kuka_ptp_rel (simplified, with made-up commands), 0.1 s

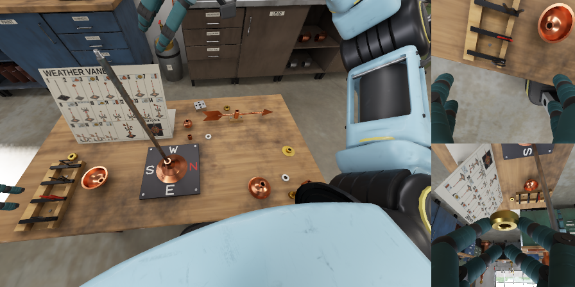R joints 108 39 -66 99 111 -80 -89, 458 -26 439, 26 61 -75, -92 38 0, 27, tips 18 -20 131, 19 23 132, -19 9 128, -19 -9 128. L joints 118 100 -100 117 -87 107 -73, 341 452 210, 0 0 -100, 0 -100 0, 112, tips 19 66 131, 19 -66 131, -19 -66 131, -19 66 131. Torso joints 565. Base. Camera 118 -22 552, 51 -18 -84, -34 -94 0

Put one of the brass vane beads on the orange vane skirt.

R: PTP_REL {A1 1.64, A2 -2.92, A3 0.30, A4 -1.86, A5 0.85, A6 -0.20, A7 0.51}
R: GRIP(12.1)
L: PTP_REL {A1 -0.05, A2 0.01, A3 -0.06, A4 0.01, A5 -0.04, A6 -0.09, A7 -0.01}
